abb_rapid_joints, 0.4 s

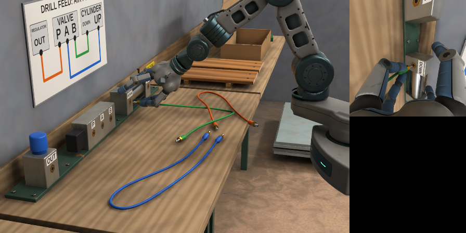R joints 55 -47 18 118 8 -1 53, 670 -254 927, 69 -23 -69, 23 -83 51, 86, tips 0 -17 155, 88 0 158, 0 88 158, -17 0 156. Torso joints 534. Base. Camera 625 1302 1445, -4 -94 -35, -100 4 -1
MoveAbsJ [54.9,-46.9,17.6,117.7,7.7,-1.2,52.6], vmax, fine, tool0;
g_MoveTo 86.0;
Set_thumb [0.0,-17.3,155.5];
Set_index [87.9,0.0,157.6];
Set_middle [0.0,87.8,157.8];
Set_ring [-17.3,0.0,155.7];
Set_torso [534.1];
Set_base [0.0,0.0,0.0];

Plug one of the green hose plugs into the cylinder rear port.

MoveAbsJ [54.6,-45.8,18.9,115.6,7.1,-0.6,51.9], vmax, fine, tool0;
g_MoveTo 70.6;
Set_thumb [0.0,10.8,137.9];
Set_index [88.2,0.0,157.5];
Set_middle [0.0,88.1,157.7];
Set_ring [25.6,0.0,118.7];
Set_base [-0.1,0.0,0.0];
